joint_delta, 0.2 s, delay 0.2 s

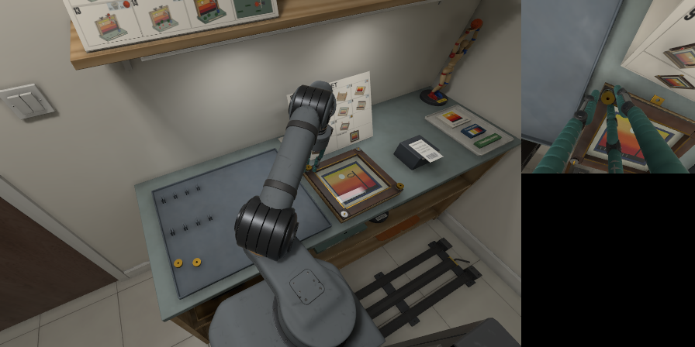R joints -9 57 62 68 -16 58 48, 529 -331 58, 0 0 -100, 93 -37 0, 35. Torso joints 754. Base. Head -26 50. Camera 9 135 823, 58 -28 -77, -43 -90 0

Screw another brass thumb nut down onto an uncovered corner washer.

R547444477553513462014500 B500500500 E500500
